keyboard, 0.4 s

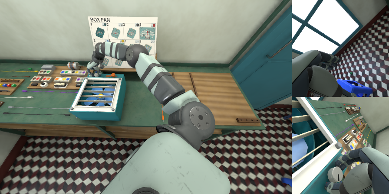R -345 503 510, -1 100 0, -100 -1 -7, 36, tips 13 15 104, 20 64 105, 5 64 105, -8 34 54. L -462 470 -445, 0 100 0, 99 0 15, 81, tips 13 10 103, 18 -89 104, 3 -89 105, -11 -90 102. Base. Head -48 57. Camera 639, 0 84 54, 100 0 0

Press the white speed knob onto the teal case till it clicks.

R> r1 q1 L> s1
